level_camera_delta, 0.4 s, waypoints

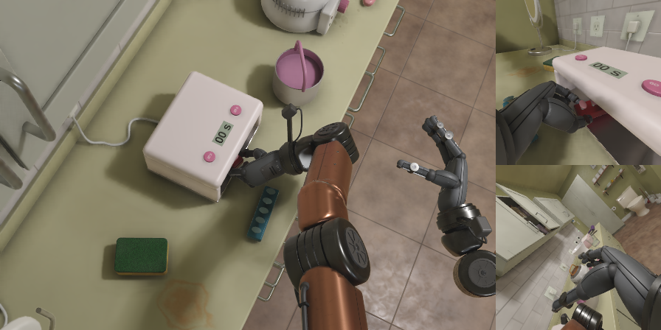R 307 801 373, -78 -16 61, 61 8 79, 81, tips 13 -10 103, 18 89 104, 3 90 105, -11 90 102. L 26 1057 447, -54 68 49, 67 -1 74, 13, tips 13 -23 104, 13 -58 105, 5 -38 53, -8 -36 47. Camera 1934, 5 92 38, 100 -5 0

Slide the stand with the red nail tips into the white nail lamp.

R500500500 L495504501500500500487t507464481i506537481m500500501r500500500
